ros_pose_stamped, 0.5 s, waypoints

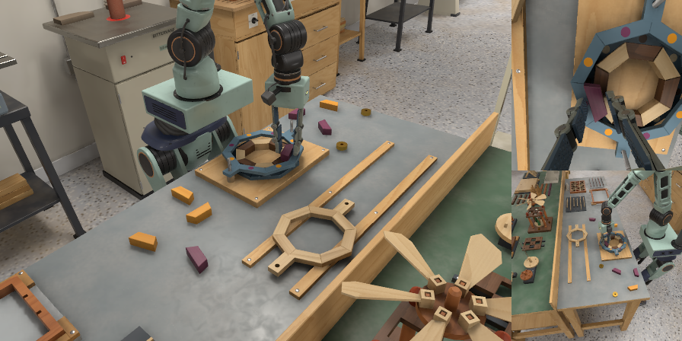R 385 -7 74, 0 -1 -100, -92 -39 1, 34. Base. Camera 1014 -745 662, -59 58 -56, 73 69 -5
pose: {position: {x: 0.3845, y: -0.0068, z: 0.0742}, orientation: {x: 0.835, y: -0.551, z: 0.002, w: 0.007}}
gripper: {position: 0.0341}
base: {forward: 0.0000, left: 0.0000, turn_left: 0.000}

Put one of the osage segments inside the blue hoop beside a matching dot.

pose: {position: {x: 0.3812, y: -0.0337, z: 0.1109}, orientation: {x: 0.853, y: -0.522, z: 0.002, w: 0.007}}
gripper: {position: 0.0379}
base: {forward: 0.0000, left: 0.0001, turn_left: 0.000}
